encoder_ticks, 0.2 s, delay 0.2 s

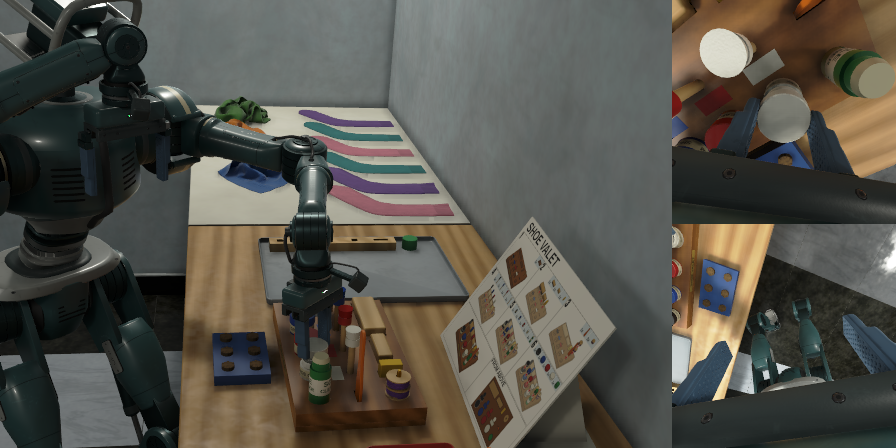R joints 123 30 -83 91 -59 112 -105, 397 -117 399, 0 0 -100, -10 -100 0, 110. L joints 88 21 -92 68 -94 84 54, 583 119 95, 8 1 -100, 12 -99 0, 47. Torso joints 357. Base. Camera 1449 -823 859, -61 69 -39, 73 68 5
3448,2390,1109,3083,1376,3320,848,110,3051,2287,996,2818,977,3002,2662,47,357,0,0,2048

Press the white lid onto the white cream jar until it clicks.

3447,2390,1109,3083,1376,3320,848,110,3042,2289,992,2819,971,2991,2663,37,357,0,0,2048
